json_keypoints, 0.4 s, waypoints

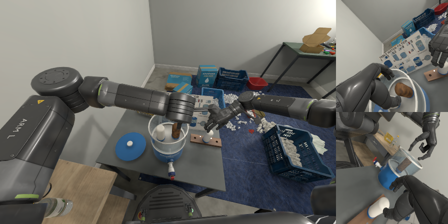R 421 -284 157, -4 21 -98, -19 96 21, 53, tips 15 13 124, 24 80 125, 6 81 126, -10 40 66, -22 39 59. L 397 -74 287, 0 0 -100, -100 4 0, 54, tips 16 -12 124, 24 -81 125, 6 -81 126, -10 -40 66, -21 -39 60. Base. Head -4 46. Camera 100 -8 696, 65 -5 -76, -7 -100 0
{"right": {"points": [426.5, -308.7, 274.6, 428.2, -319.0, 149.6, 414.3, -249.1, 164.9], "thumb": [15.1, 12.6, 124.5], "index": [24.0, 80.3, 125.4], "middle": [5.9, 80.8, 125.5], "ring": [-10.0, 40.3, 65.9], "little": [-21.6, 39.2, 59.1]}, "left": {"points": [397.6, -74.1, 407.5, 360.7, -72.5, 287.5, 434.2, -75.7, 287.4], "thumb": [15.5, -12.3, 124.4], "index": [23.5, -81.0, 125.0], "middle": [6.0, -80.7, 125.5], "ring": [-9.6, -40.2, 66.0], "little": [-21.4, -39.1, 59.8]}, "base": [0.0, 0.0, 0.000], "head": [-0.070, 0.800]}

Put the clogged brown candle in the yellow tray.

{"right": {"points": [427.7, -306.4, 228.1, 430.1, -316.9, 103.1, 415.9, -246.5, 118.5], "thumb": [14.8, 11.9, 124.5], "index": [24.0, 80.5, 125.4], "middle": [5.9, 81.2, 125.5], "ring": [-10.0, 40.2, 66.0], "little": [-21.4, 39.3, 59.1]}, "left": {"points": [398.1, -74.2, 357.3, 361.2, -72.6, 237.3, 434.6, -75.8, 237.2], "thumb": [15.4, -11.6, 124.2], "index": [23.5, -81.1, 125.0], "ring": [-9.7, -39.7, 65.7], "little": [-21.3, -39.3, 59.5]}}
